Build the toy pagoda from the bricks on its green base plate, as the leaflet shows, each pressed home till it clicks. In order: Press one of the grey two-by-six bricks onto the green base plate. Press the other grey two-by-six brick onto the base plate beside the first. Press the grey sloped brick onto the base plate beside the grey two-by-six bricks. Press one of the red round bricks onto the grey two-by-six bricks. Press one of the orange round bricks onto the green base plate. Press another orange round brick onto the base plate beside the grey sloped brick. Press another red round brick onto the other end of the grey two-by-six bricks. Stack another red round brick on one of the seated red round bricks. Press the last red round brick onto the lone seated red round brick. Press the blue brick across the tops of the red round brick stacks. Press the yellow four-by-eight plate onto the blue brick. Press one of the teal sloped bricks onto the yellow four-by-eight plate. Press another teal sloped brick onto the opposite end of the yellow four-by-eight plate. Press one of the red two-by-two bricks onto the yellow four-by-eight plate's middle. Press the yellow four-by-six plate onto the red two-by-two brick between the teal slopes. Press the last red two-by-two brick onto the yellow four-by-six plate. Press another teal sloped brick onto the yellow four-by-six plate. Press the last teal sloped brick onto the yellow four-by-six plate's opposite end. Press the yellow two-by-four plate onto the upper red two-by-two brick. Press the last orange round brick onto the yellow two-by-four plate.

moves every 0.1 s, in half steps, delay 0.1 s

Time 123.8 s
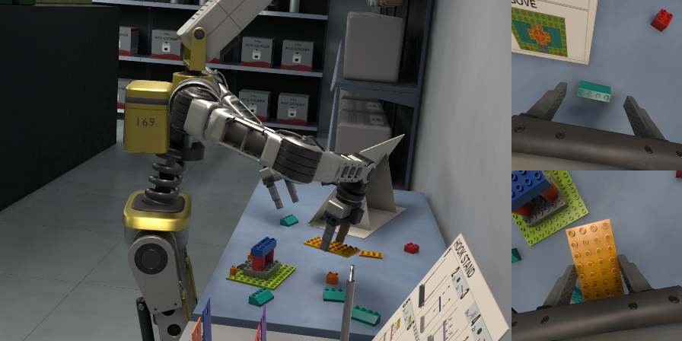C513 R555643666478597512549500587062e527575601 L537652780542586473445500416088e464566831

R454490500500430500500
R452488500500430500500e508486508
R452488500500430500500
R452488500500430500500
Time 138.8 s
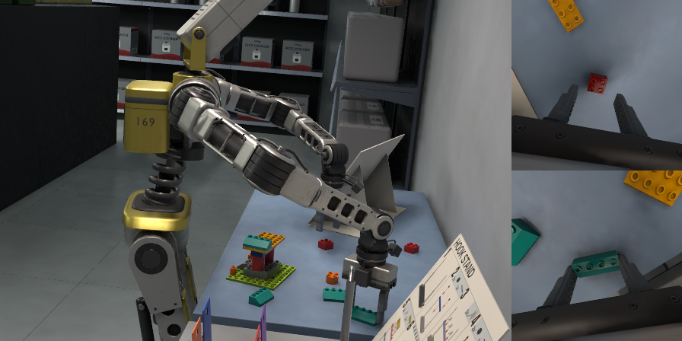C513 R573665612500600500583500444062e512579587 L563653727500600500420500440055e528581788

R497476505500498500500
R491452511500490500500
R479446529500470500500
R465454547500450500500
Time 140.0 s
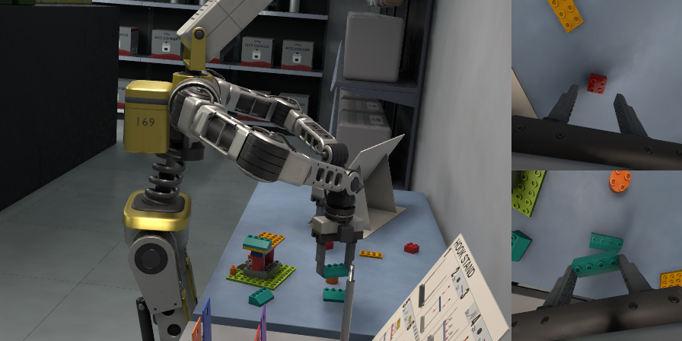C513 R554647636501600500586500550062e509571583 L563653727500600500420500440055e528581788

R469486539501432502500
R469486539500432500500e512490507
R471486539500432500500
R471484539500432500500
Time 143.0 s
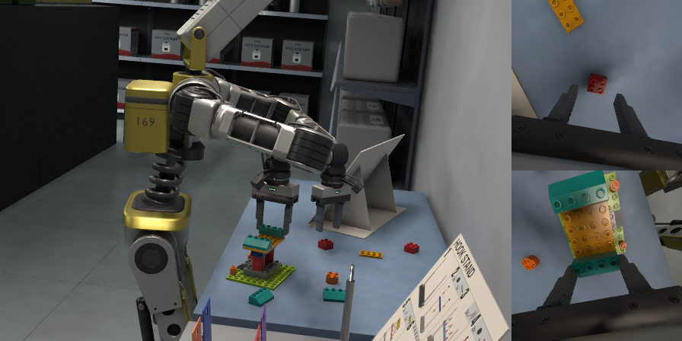C513 R521642680500600500408500539062e534572610 L563653727500600500420500440055e528581788

R499518498
R499526498
R498532499
R497536497499502502500
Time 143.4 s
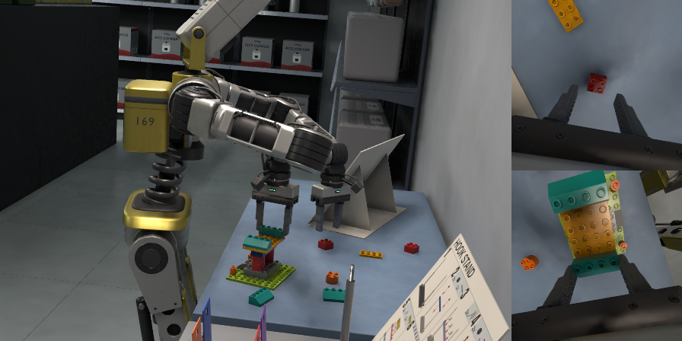C513 R521642680500600500408500539062e534573610 L563653727500600500420500440055e528581788

R497538497
R497538497
R497538497
hold
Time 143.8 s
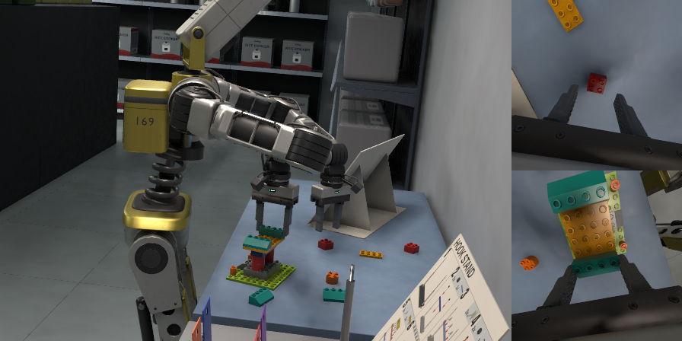C513 R521642680500600499408500539062e534573610 L563653727500600500420500440055e528581788

hold
R499520498
R500504500500500500500
R500498500
R500494500
R500492500
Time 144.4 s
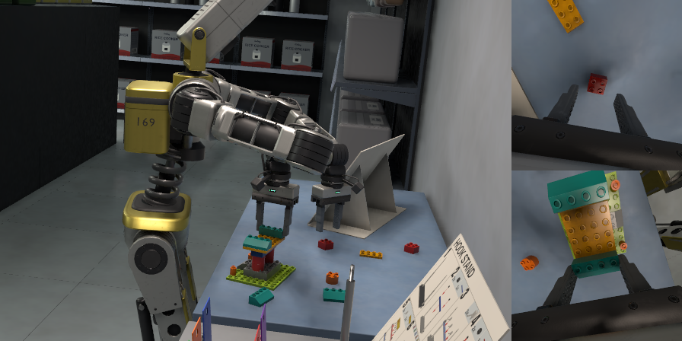C513 R521642680500600499408500539062e534573610 L563653727500600500420500440055e528581788

hold
R500498500
hold
hold
hold
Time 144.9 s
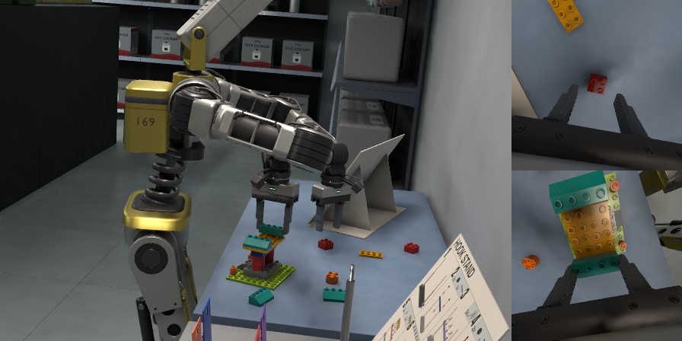C513 R521641680500600499408500539062e534572610 L563653727500600500420500440055e528581788

hold
R498502501
R498506501
R498508501
R500510500
R499514498
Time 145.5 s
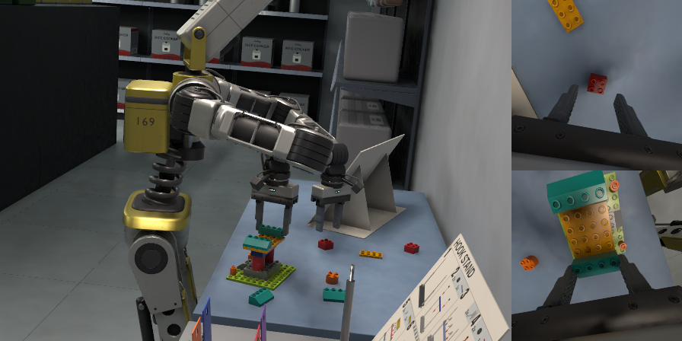C513 R521642680500600499408500539062e534573611 L563653727500600500420500440055e528581788

R499518498
R499524498
R499530496
R497530497499502502500
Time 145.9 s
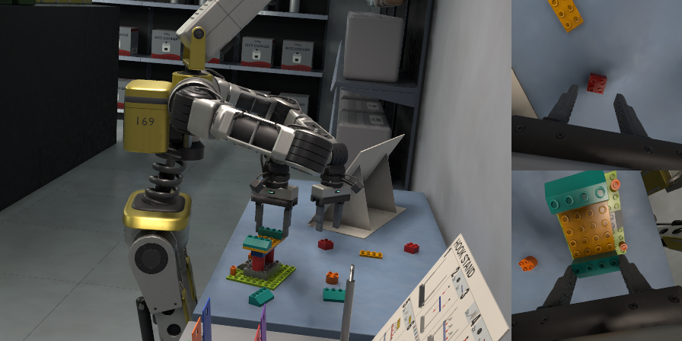C513 R521643680501600500408501539062e534573611 L563653727500600500420500440055e528581788

R499532496
R499534496
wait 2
R499518498
R500504500500500500512
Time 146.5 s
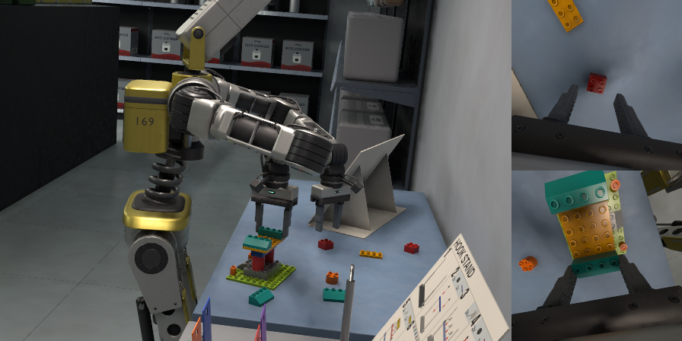C513 R521643680500600499408501539062e534574611 L563653727500600500420500440055e528581788

R500500500
hold
hold
hold
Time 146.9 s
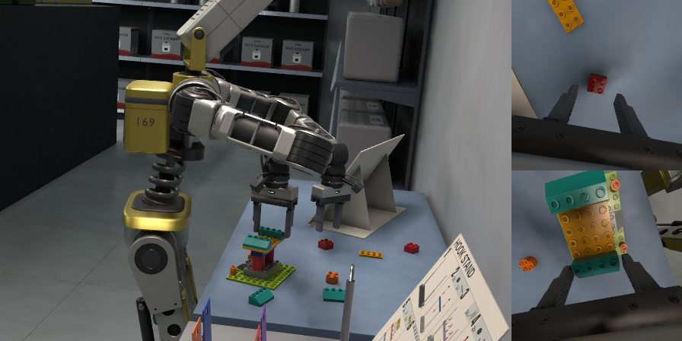C513 R521643680500600499408501539074e534574611 L563653727500600500420500440055e528581788

hold
R500472500 L498522501
R503444497500504500513 L498542501
R521436484498524501500 L498548501
R542446470497546503500 L500544500
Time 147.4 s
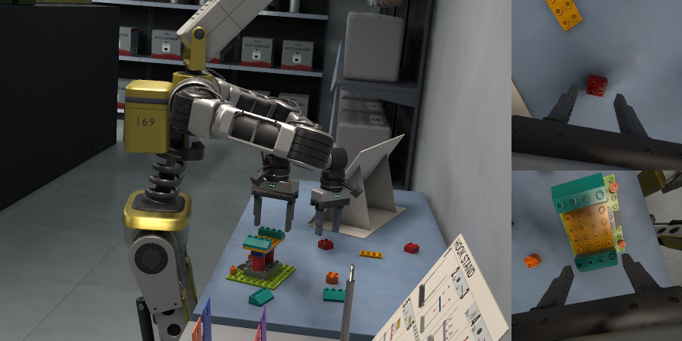C513 R522635679500600499409501542087e533568608 L563658727500600500420500440055e527584787

R556466462497560503500 L499536498
R561488459497564503500 L500524500502500499460
R559504457497566503500 L500512500500500500460
R555510460497568503500e481500474 L500504500500500500460
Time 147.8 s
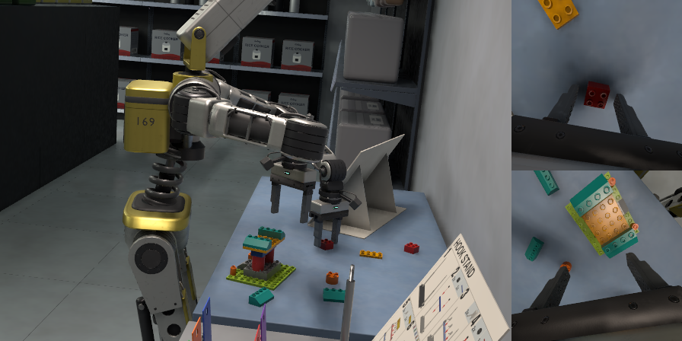C513 R534629671497600497437500577087e528566600 L563665727500600500420500440031e527587786

R552512463499568502500e482498478 L501502502500500500490
R551514466499568504500 L501502502500500500490
R547516469499568504500 L500502500500500500490
R546518471499568504500
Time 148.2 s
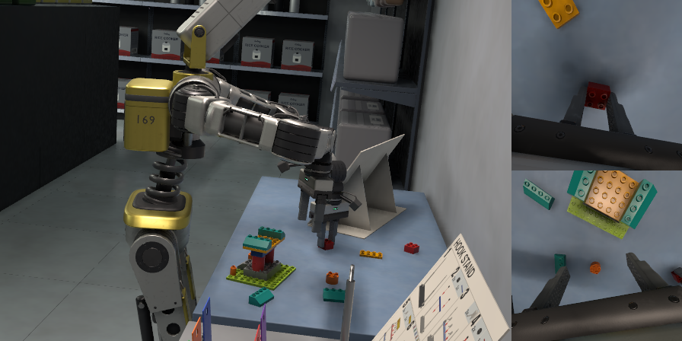C513 R545632663493600499484500599087e524566596 L563665728500600500420500440030e527586785

R546516471501570504500
R546516471501570504500
R546516471501570504500
R544516471501568504500
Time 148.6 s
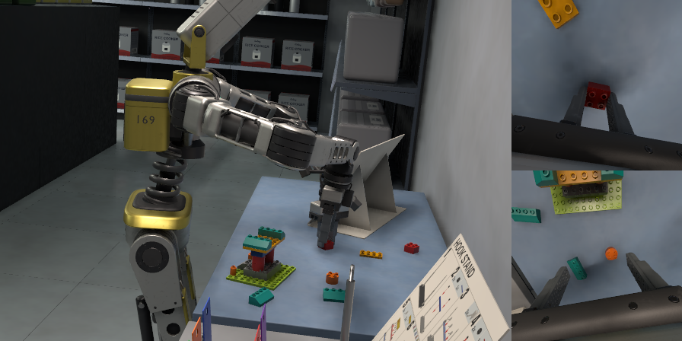C513 R555636656490599504537500593087e522568594 L563665727500600500420500440030e527586785

R542514472503568503500
R545514473502570501500e494504493
R547516473502570501500e497500495
R547516473504570501500
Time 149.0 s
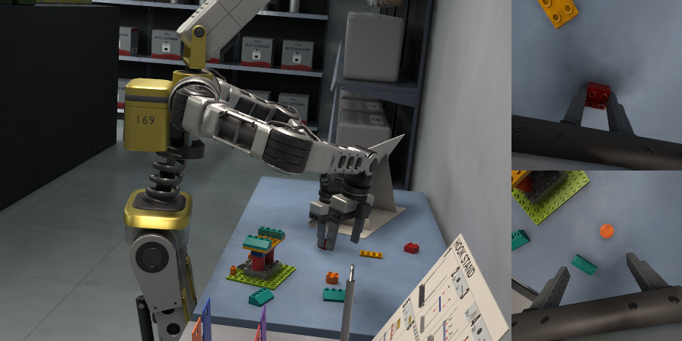C513 R565639650491599511579500561087e521570593 L563665727500600500420500440030e527587786

R547514473504570501500
R546514471504568501500
R548516470504568501500
R550518470504570501500
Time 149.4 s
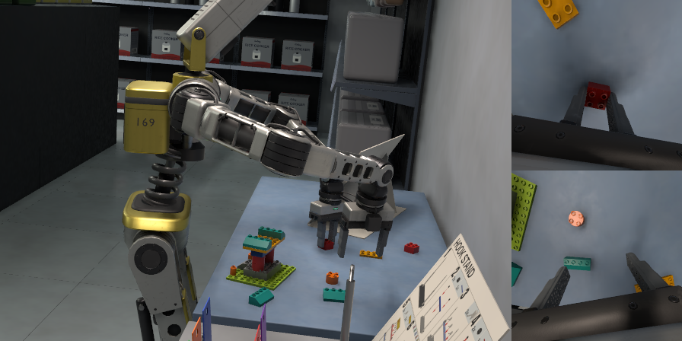C513 R575642644497598517599500513087e520572592 L563665727500600500420500440030e527587786

R552516469504570499500
R551516467504568499500
R553518467503568497500
R557518464503568497500
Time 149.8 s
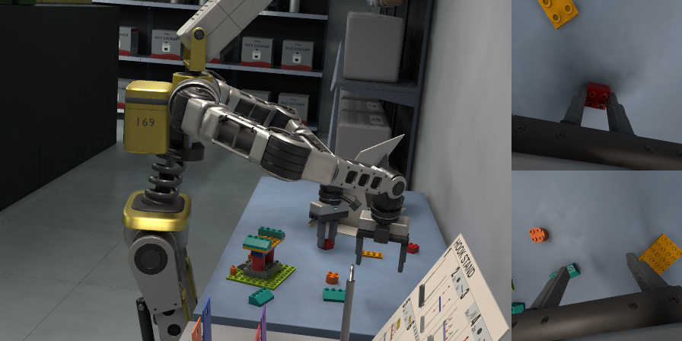C513 R585645638506598519594501467087e521573593 L563665727500600500420500440030e527587786

R560518461503568497500
R561520459503566495500
R565522456503562495500
R565522456501558496500
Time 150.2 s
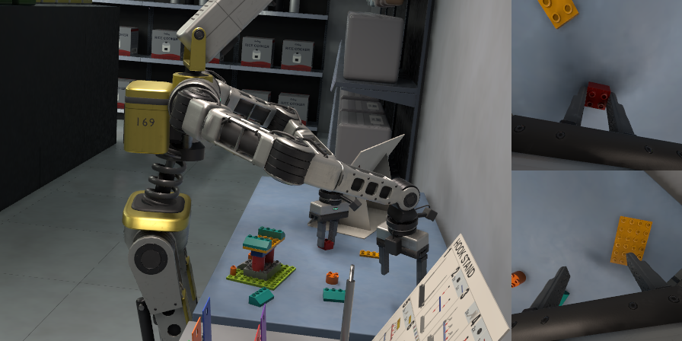C513 R598650629517597516566500425087e523576596 L563665727500600500420500440030e527587786

R553516465501544498500
R535512476499526498500
R517506487499512498500
R505502497
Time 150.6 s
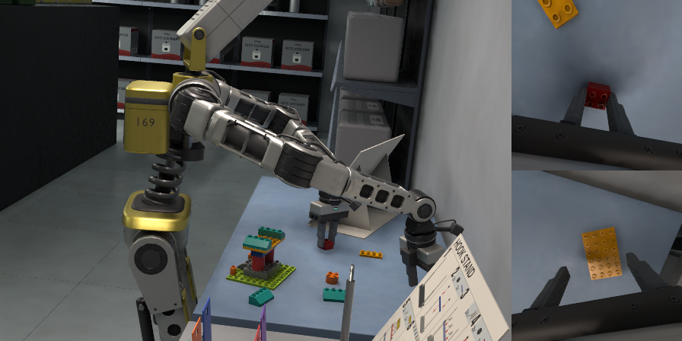C513 R609654621524597510536500407087e529579604 L563665727500600500420500440030e527587786

hold
hold
hold
L499474498
L494444491500498500500
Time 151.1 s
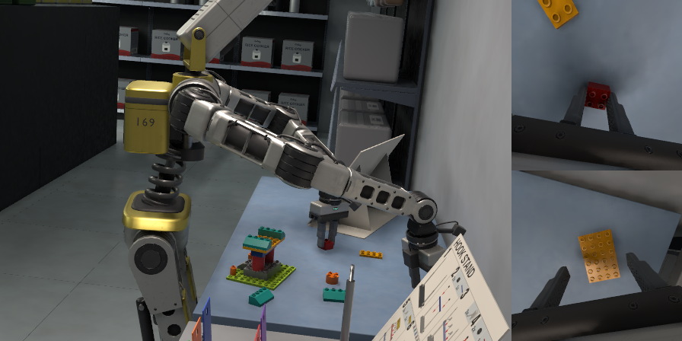C513 R610654621524597509536500407087e528579604 L563665727500600500420500440030e527587786

L477422469500492500500
L456418444500486500500
L440428423501482502500
L431444413501478502500
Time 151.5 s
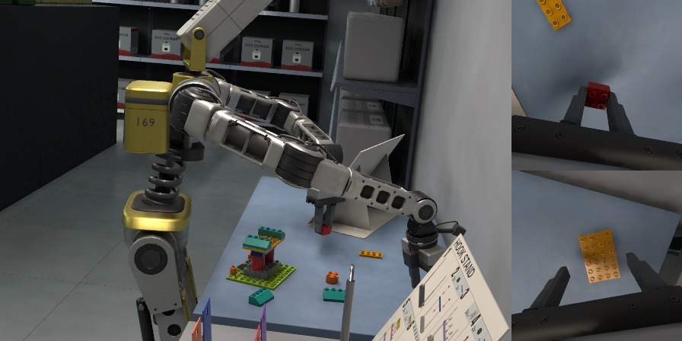C513 R610654621524597509536500407087e528579604 L558650721501600500423500436030e529581786

L427454408500474500500
L427460406500472500500
L427462406500472500500e519492418
L427462406500472500500
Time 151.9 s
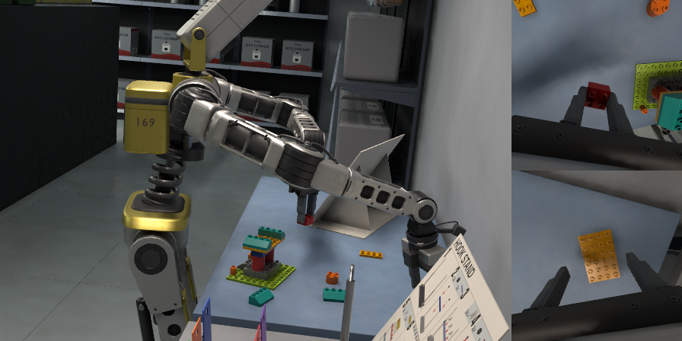C513 R610654621524597509536500407087e528579604 L540638698500600500439500421030e535579768

L427466406500472500500
L427472408498474501500
L433486414498480501500
L443504426500484500500
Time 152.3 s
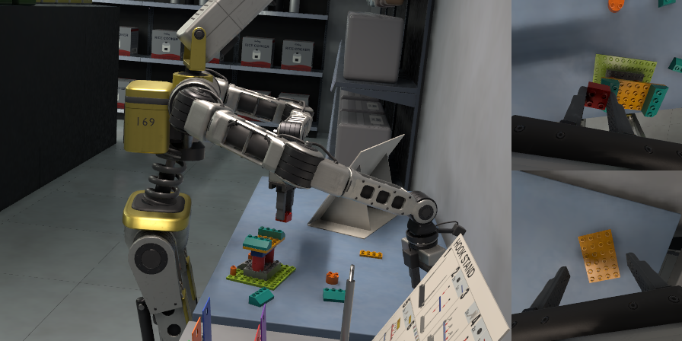C513 R610654621524597509536500407087e529579604 L524631678500600500455500411030e535579747

L462528450500490500500
L481544474
L494542491498498501500
L498532499
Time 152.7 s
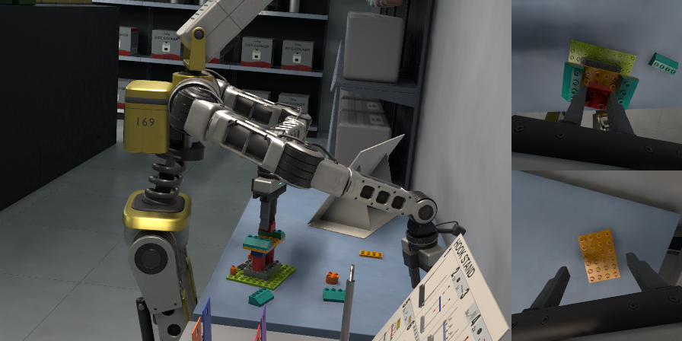C513 R610654621524597509536500407087e529579604 L517638669500600500461500408030e533583739

L500516500
hold
hold
L500500500
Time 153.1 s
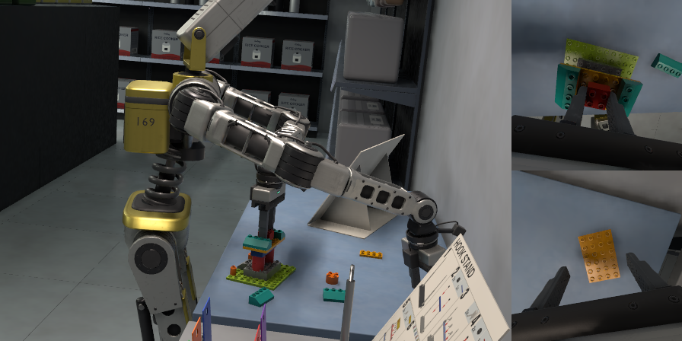C513 R610654621524597509536500407087e528579604 L517641669500600500461500408030e532584739

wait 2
L498502501
L496504499
L496506499
L498508501
L500512500
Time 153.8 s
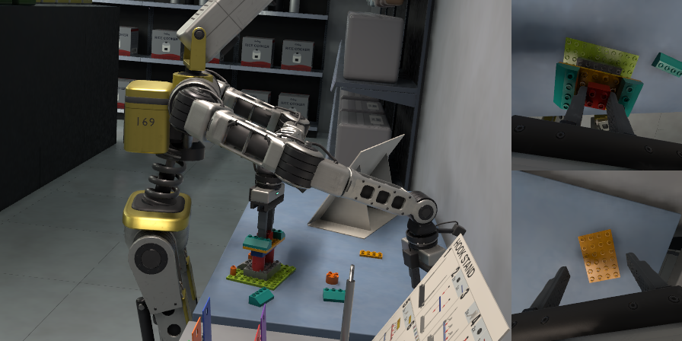C513 R610654621524597509536500407087e528579604 L516642669500600500461500408030e532584739

L501516502
L501520502
L501520502
L501520502502500501500
hold
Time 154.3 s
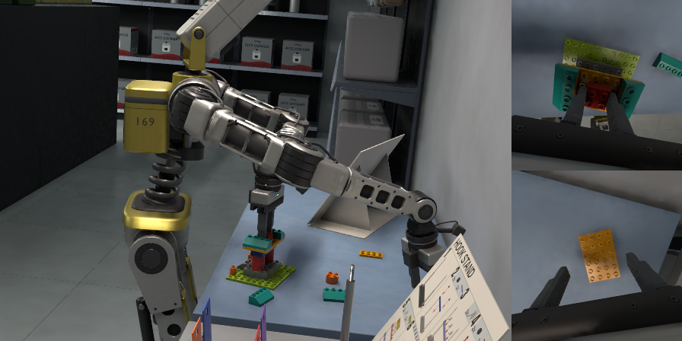C513 R610654621524597509536500407087e529579604 L516643669500600500461500408030e532585739

hold
hold
L501512502
L502502499500500500512
hold
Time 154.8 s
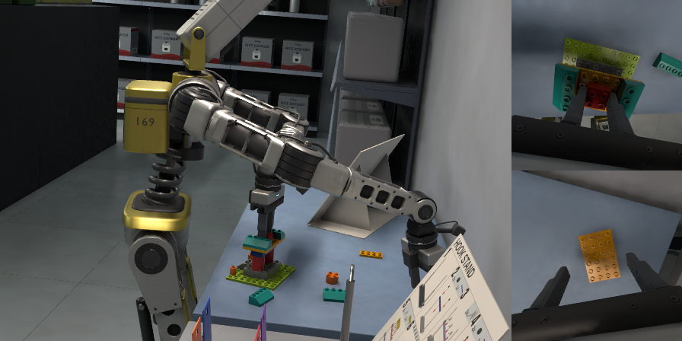C513 R610654621524597509536500407087e528579604 L516643668500600500461500408031e532585739

L500500500
hold
hold
hold
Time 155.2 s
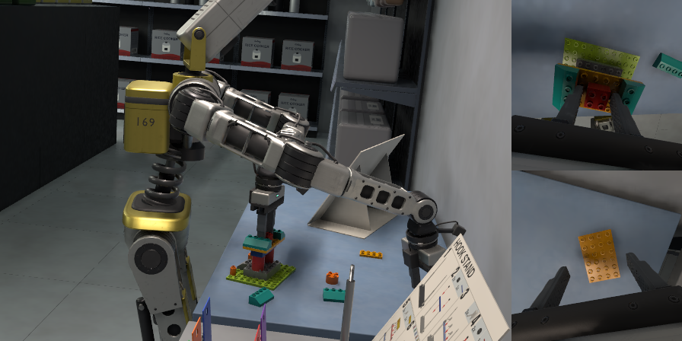C513 R610654621524597509536500407087e528579604 L516643668500600500461500408042e532585739

R504522499 L501474502
R507542496 L504448507500502500513
R508548498 L515440539501506502500
R506544500 L524448574501510502500
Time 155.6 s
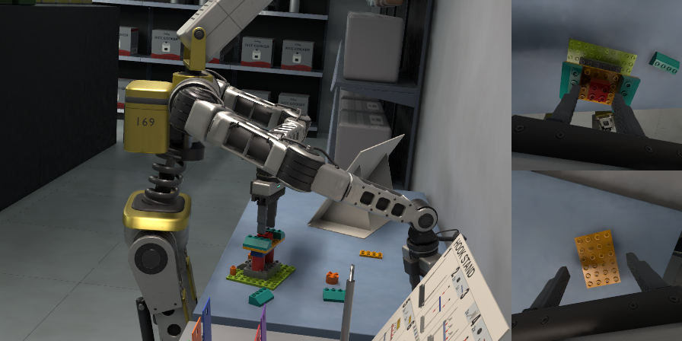C513 R611661620524597510536500407087e530583609 L517634672500600500459500409055e534580743

R505534503 L532468601502514501500
R502522501498500501460 L535490613503516503500
R502510499500500500460 L538504616503518505500
R500504500500500500460 L538508618503520505500
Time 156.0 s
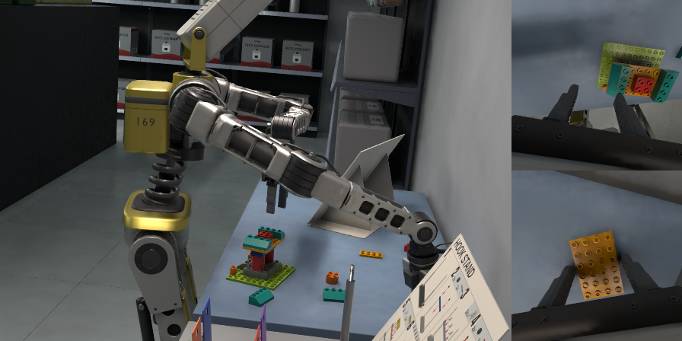C513 R612666621524597509536500407063e531586613 L525630696498600501449500414055e535577767

R500504500500500500490 L538510618503522505500
R500504500500500500490 L538510616503524505500
R498502501500500500490 L538510616505526505500
L538510616505526505500
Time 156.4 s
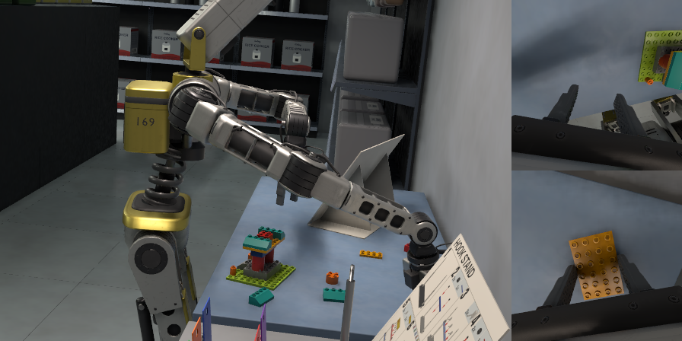C513 R611666621524597509536500407062e531586613 L533632722495600504434500425055e528575791

L538510616505526505500
L538510616505528503500
L537510614505528503500
L537510614505528505500
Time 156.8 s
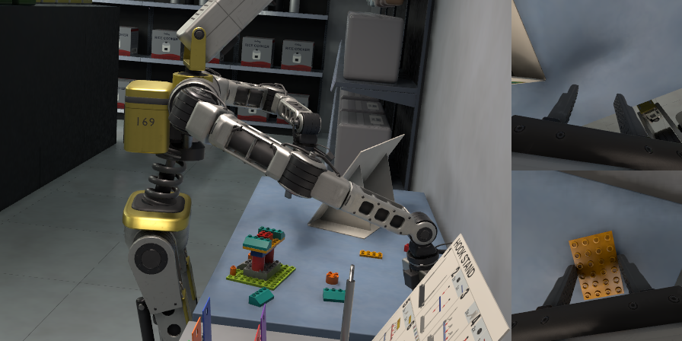C513 R611666621524597509536500407062e531586613 L541634747493599509420500440055e516572808

L538510616505528505500
L538510616507530502500
L540510616507530502500
L540510616507528502500
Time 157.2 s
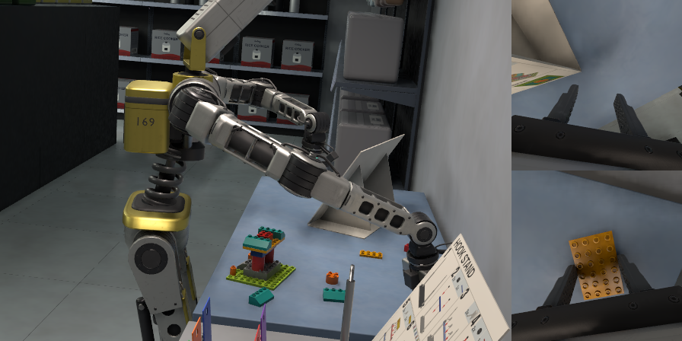C513 R611666621524597509536500407062e531586613 L550636773493599515409500458055e505570817

L538510616507526502500
L538510616506526500500
L540510616504526501500e477488515
L540510618504526501500
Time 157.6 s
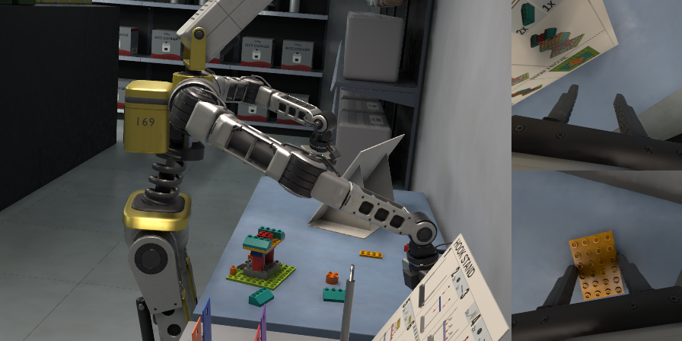C513 R611666621524597509536500407062e531586613 L558639799495598520403500476055e499569821

L542508617506524500500
L540510616506522500500
L540510616504520501500
L539514614504518499500
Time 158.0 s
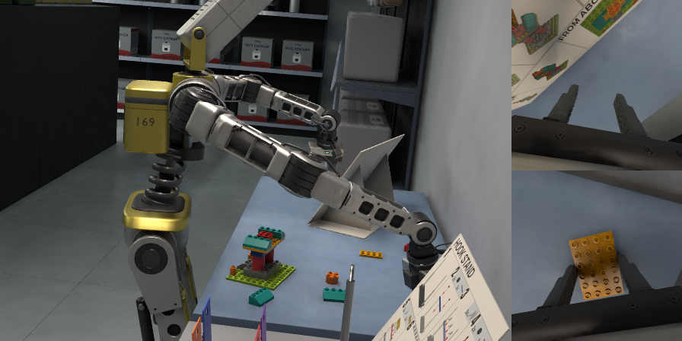C513 R611666621524597509536500407062e531586612 L567641825498597524400499493055e499569821

L538528604504516499500
L532544587504514499500
L520550551
L509544516
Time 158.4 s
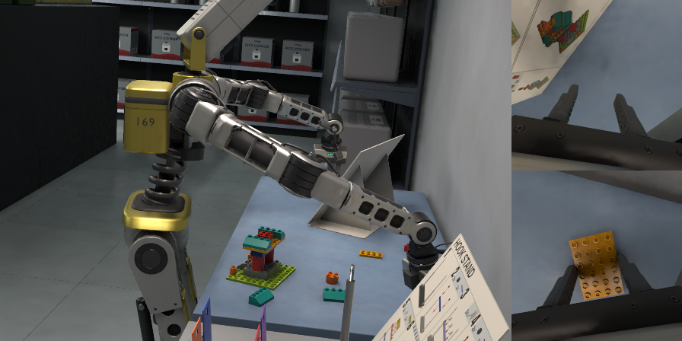C513 R611666621524597509536500407062e531586612 L573649844500597526400499502055e505574817

L504528499
hold
hold
hold
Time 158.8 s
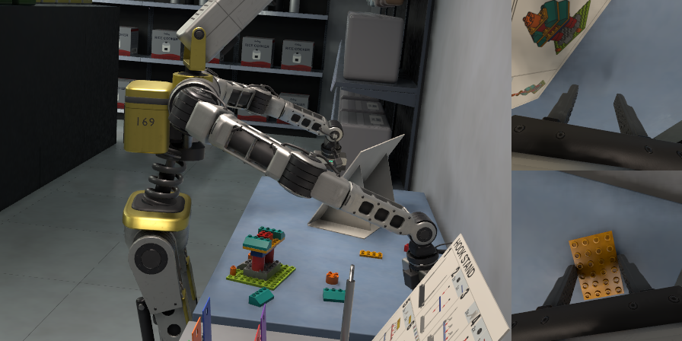C513 R611666621524597509536500407062e531586613 L573652844500597526400500502055e506575816

R497478505 L498474492498500501500
R490454515500496500500 L495444483496500499500
R470442541499488498500e481454445 L490414472492500500500
R447448570500480500500 L487396466488500501500
